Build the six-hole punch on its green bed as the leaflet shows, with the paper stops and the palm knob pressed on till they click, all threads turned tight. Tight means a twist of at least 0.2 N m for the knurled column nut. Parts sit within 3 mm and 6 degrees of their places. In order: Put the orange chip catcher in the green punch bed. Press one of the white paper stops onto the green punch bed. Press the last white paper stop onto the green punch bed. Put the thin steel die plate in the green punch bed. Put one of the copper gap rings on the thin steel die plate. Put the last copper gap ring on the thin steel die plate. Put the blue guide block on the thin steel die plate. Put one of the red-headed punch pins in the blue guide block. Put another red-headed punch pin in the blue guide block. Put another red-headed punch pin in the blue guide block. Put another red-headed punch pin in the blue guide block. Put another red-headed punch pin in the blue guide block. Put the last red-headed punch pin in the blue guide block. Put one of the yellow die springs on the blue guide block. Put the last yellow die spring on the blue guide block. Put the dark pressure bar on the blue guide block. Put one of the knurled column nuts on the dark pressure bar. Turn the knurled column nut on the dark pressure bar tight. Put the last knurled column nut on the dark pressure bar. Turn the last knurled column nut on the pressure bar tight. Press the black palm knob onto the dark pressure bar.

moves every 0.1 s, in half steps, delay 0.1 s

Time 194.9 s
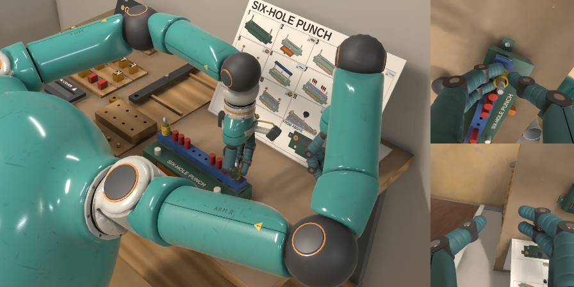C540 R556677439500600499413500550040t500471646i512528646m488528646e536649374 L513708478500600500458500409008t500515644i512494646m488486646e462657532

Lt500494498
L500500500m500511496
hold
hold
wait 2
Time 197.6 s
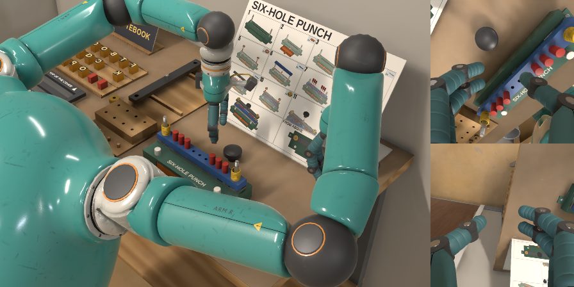C540 R555677439500600499413500550040t500471646i512528646m488528646e536649374 L501702507500600500492500400044t500531646i512470646m488470647e447655554

L460510599499468502500
L460508599500468500500
L460508599502466501500
L460508599502466501500e424500542
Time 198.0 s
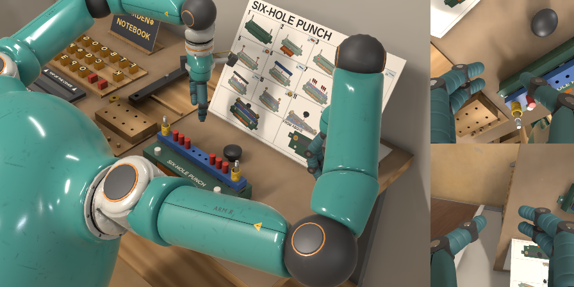C540 R555677439500600499413500550040t500471646i512528646m488528646e536649374 L491704529500600500517500402044t500531646i512470646m488470647e432657568

L460510599500466500500
L460510599500466500500
L460508599502468501500
L461508600502466501500
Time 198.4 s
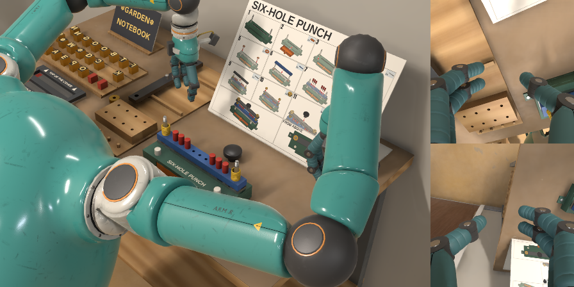C540 R555677439500600499413500550040t500471646i512528646m488528646e536649374 L481706553499600500544500410044t500531646i512470646m488470647e412658577

L462508598500466500500
L460510599500466500500
L461510597500468500500
L464518585500472500500e457502506
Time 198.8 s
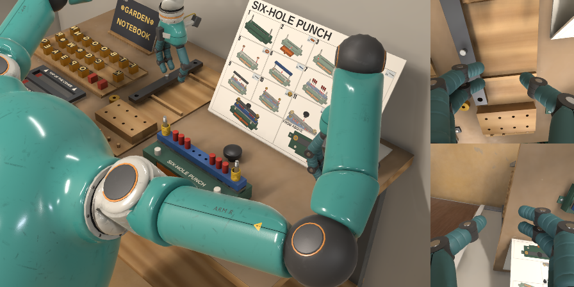C540 R555677439500600499413500550040t500471646i512528646m488528646e536649374 L473708571499600499563500423044t500531646i512470646m488470647e402660580

L474530565502478501500e468504504
L484536540502486501500
L493530517
L497520505
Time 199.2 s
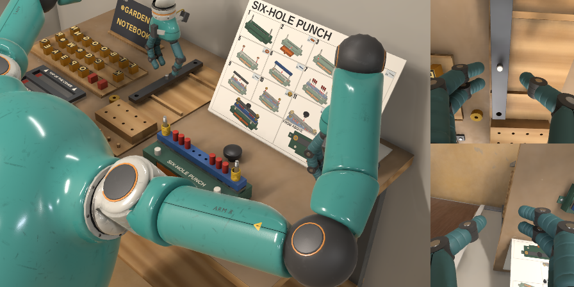C540 R555677439500600499413500550040t500471646i512528646m488528646e536649374 L468714583499600499574500432044t500531646i512470646m488470647e395661581

L500508500
hold
hold
L500512500500498500500t500495500i500505500m500505500
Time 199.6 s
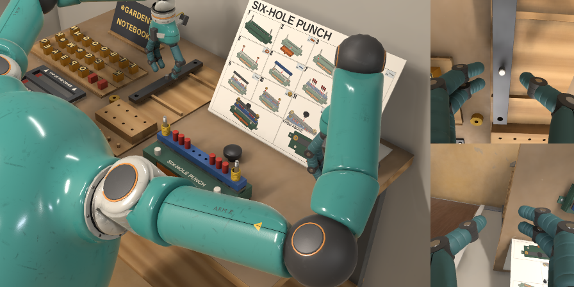C540 R555677439500600499413500550040t500471646i512528646m488528646e536649374 L468716584499600500574500432044t500531646i512470646m488470647e394662581

L500524500500496500500
L500530500t500495500m500505500
L502528501t500495500i500504500m500505500
L502522501t500495500i500504500m500505500
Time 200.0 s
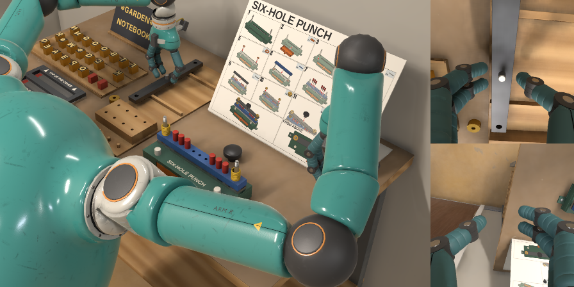C540 R555677439500600499413500550040t500471646i512528646m488528646e536649374 L468721584499600500575500434033t500525646i512475646m488475647e394665581

L500512500t500495500i500504500m500505500
L500506500t500495500i500504500m500505500
Lt500495500i500504500m500502500
L500500500t500500499i500504500m500500499
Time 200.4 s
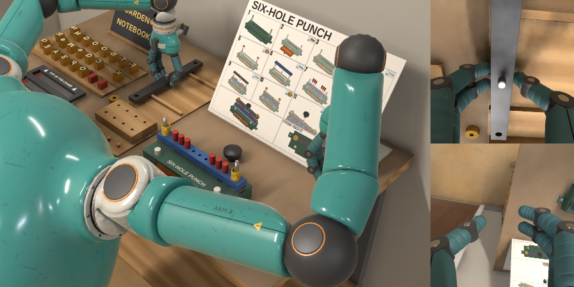C540 R555677439500600499413500550040t500471646i512528646m488528646e536649374 L468723584499600500575500434025t500521646i512479646m488479647e394665581

Lt500493497i500504499m500506498
Lt500480491i500514495m500516494
Lt500469484i500522490m500525490
Lt500467482i500525489m500527489
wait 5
L500496500
hold
hold
L500486500
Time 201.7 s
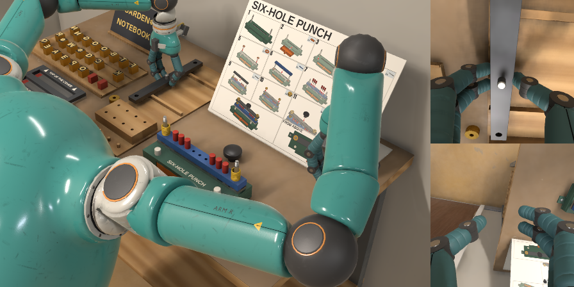C540 R556677439500600499413500550040t500471646i512528646m488528646e536649374 L468723584499600500575501434021t500519644i512480646m488481646e394665581

L500470497
L503446492501496498500
L504426483500490500500
L509422467500482500500
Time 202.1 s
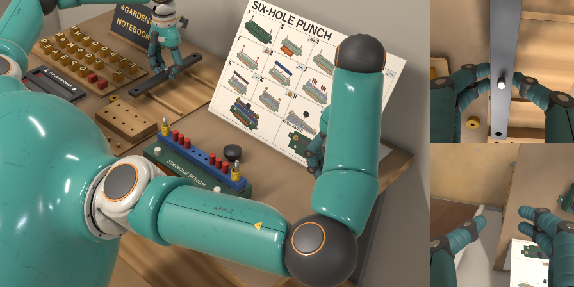C540 R555677439500600499413500550040t500471646i512528646m488528646e536649374 L469713582499600500577500436021t500519644i512480646m488480646e395662581

L514430449500474500500
L518444432500468500500
L521454422500462500500e531472490
L522462413500456500500e535470488
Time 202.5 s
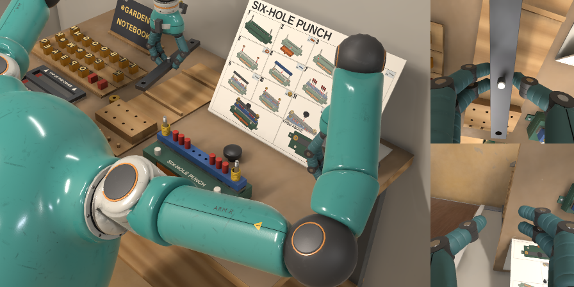C540 R556677439500600499413500550040t500471646i512528646m488528646e536649374 L472702571499600500588500452021t500519644i512480646m488480646e398657580

L526470408500452500500e541476487
L526478404500450500500e550480484
L526484401500448500500e553480481
L527484399498446499500e556476476
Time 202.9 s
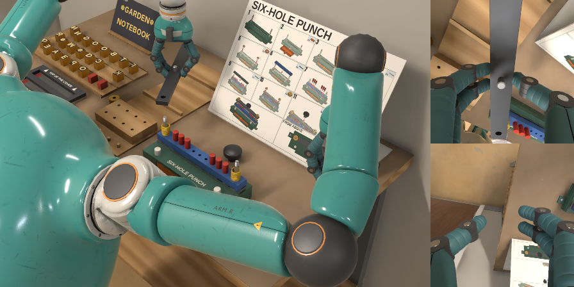C540 R556677439500600499413501550040t500471646i512528646m488528646e536649374 L478697548500600501600501491021t500519644i512480646m488480646e411651576

L527486396498446499500e560474471
L528484398500448500500e563474466
L525486398499446502500e565472460
L527486399498446499500e565470453
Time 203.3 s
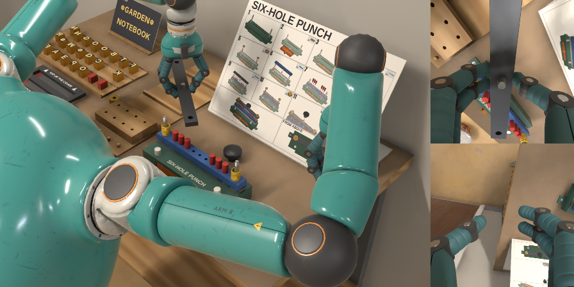C540 R556677439500600499413500550040t500471646i512528646m488528646e536649374 L484694527499600500596501529021t500519644i512480646m488480646e424646569

L528486398498446499500e563470449
L526488401500448500500e561472445
L525490405500450500500e556472442
L521506422500460500500
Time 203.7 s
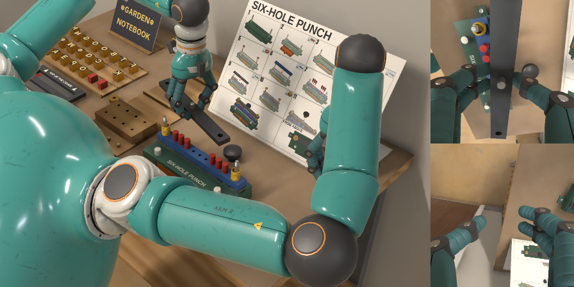C540 R556677439500600499413501550040t500471646i512528646m488528646e536649374 L490692508499600501580500560021t500519644i512480646m488480646e435641560

L515522444498470499500
L507524469498482499500
L501520491
L500510500t500469484i500525489m500527488
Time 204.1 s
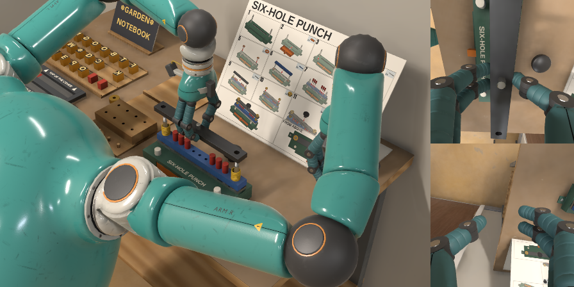C540 R556677439500600499413500550040t500471646i512528646m488528646e536649374 L493698497499600500567500574021t500519644i512480646m488480646e443640552

L500500500
hold
hold
L500498500
L499500502496502499500
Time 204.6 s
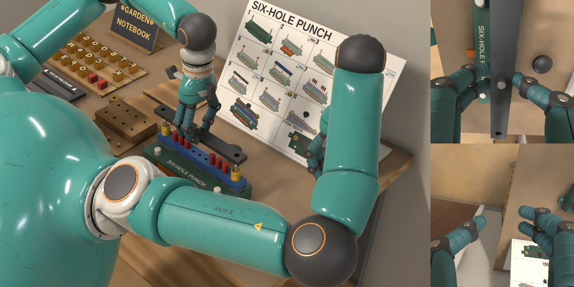C540 R556677439500600499413500550040t500471646i512528646m488528646e536649374 L493698497499600500567500574021t500519644i512480646m488480646e443640553

L499502502
L500504500497500500500
L500508500
L500508500
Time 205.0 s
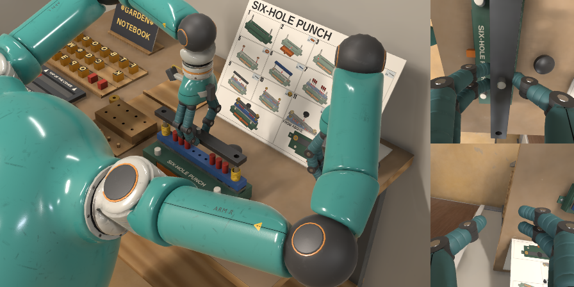C540 R555677439500600499413500550040t500471646i512528646m488528646e536649374 L493700497499600498568502573021t500519644i512480646m488480646e443642554

L500508500
L500506500
L501504498
L501502498
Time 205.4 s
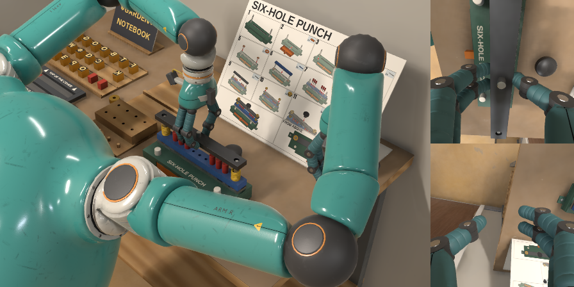C540 R556677439500600499413500550040t500471646i512528646m488528646e536649374 L493702497499600498568502573021t500519644i512480646m488480646e443643554

L500500500
L496498502
L497498500
L500498497
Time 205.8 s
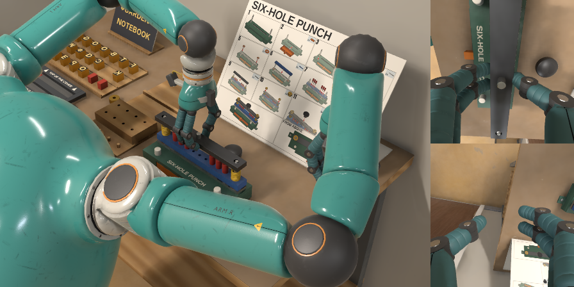C540 R556677439500600499413500550040t500471646i512528646m488528646e536649374 L493703497499600498568502573021t500519644i512480646m488480646e443643554

L500498500
L499498504
L500502503
L499506502
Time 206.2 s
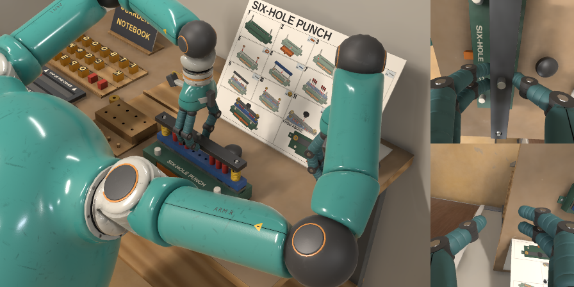C540 R556677439500600499413500550040t500471646i512528646m488528646e536649374 L493703497500600498568502573021t500519644i512480646m488480646e443644554

L498508499
L498506499
hold
L500498500
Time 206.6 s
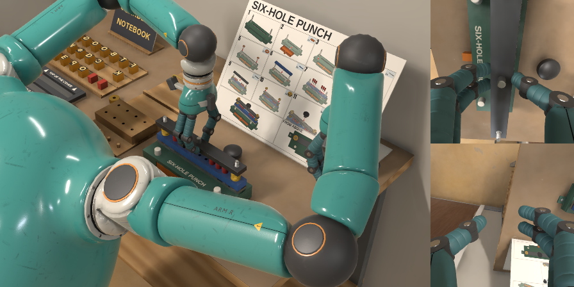C540 R556677439500600499413500550040t500471646i512528646m488528646e536649374 L493705497499600498568502573021t500519645i512480646m488480646e444645554

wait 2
L500500500t500482493i500515495m500516494
Lt500498500i500502500m500502500
Lt500501500i500499500m500499500
Lt500502500i500497500m500497500
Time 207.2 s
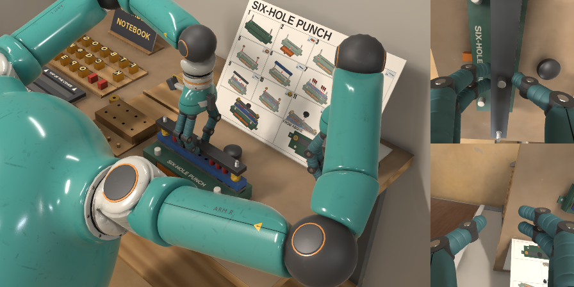C540 R555677439500600499413500550040t500471646i512528646m488528646e536649374 L493705497499600498568502573024t500520645i512480646m488480647e444645554

L500502500t500502499
hold
hold
Lt500501500m500499500
L500494500t500501501
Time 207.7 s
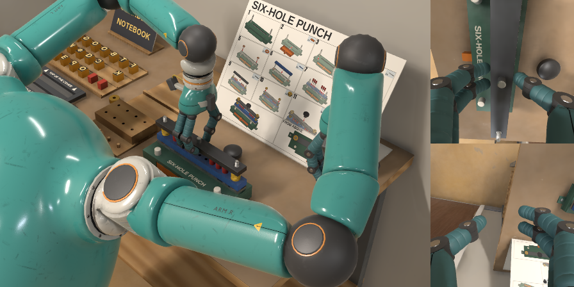C540 R555677439500600499413500550040t500471646i512528646m488528646e536649374 L493705497499600498568502573029t500523644i512477646m488477647e444645554

L500480500t500502501i500499500
L497460505
L487442515
L473442535500498500500
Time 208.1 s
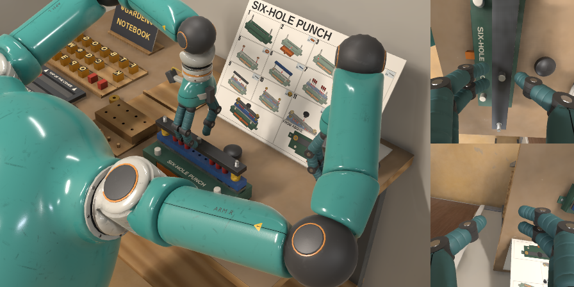C540 R556677439500600499413500550040t500471646i512528646m488528646e536649374 L492698499499600498568502573031t500524645i512476646m488476647e441641555

L453460560
L437486578502498501500
L433508585502496501500e413506561
L434522583e408512557
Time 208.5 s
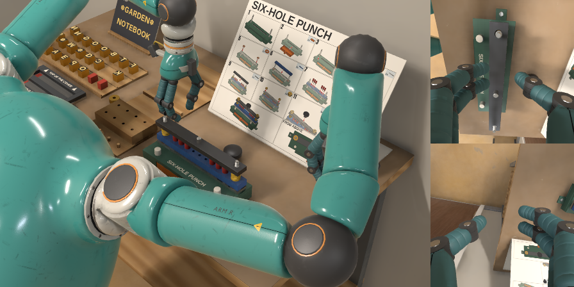C540 R555677439500600499413500550040t500471646i512528646m488528646e536649374 L479693514500600498566501575031t500525645i512476646m488476647e426640566

L432528582502496501500
L434530583
L433530585500496500500
L434530583500496500500
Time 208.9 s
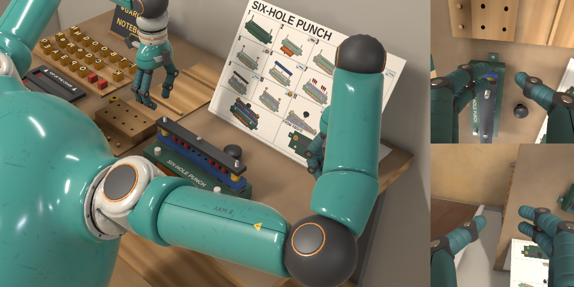C540 R556677439500600499413500550040t500471646i512528646m488528646e536649374 L465700532500600498564501577031t500525645i512476646m488476647e404645576

L434528583
L435528582502498501500
L434530583502496501500e397514501
L432530582502496501500e398508492
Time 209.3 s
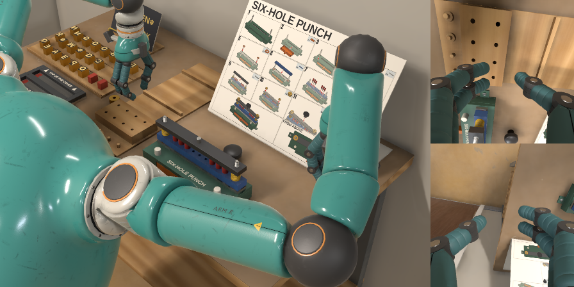C540 R555677439500600499413500550040t500471646i512528646m488528646e536649374 L450706549500600499563501578031t500525645i512476646m488476647e381650578

L434530583
L441534573502498501500
L454544558
L472544536502498501500
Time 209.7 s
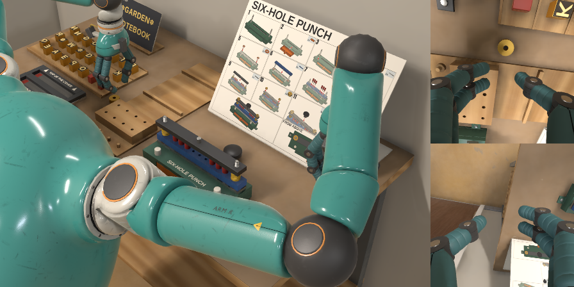C540 R555677439500600499413500550040t500471646i512528646m488528646e536649374 L438712563500600499561501579031t500525645i512476646m488476647e366652576

L487536518
L498522503
hold
hold
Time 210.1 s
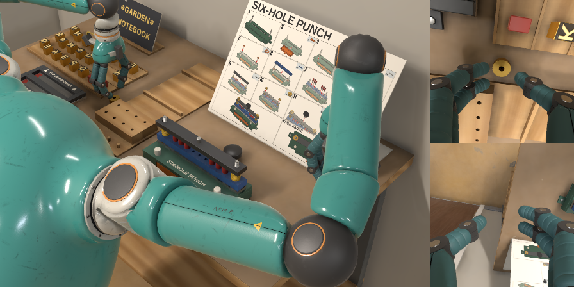C540 R555677439500600499413500550040t500471646i512528646m488528646e536649374 L435719567499600499561501579031t500525645i512476646m488476647e362654575

L500500500
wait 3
L502500501
hold
hold
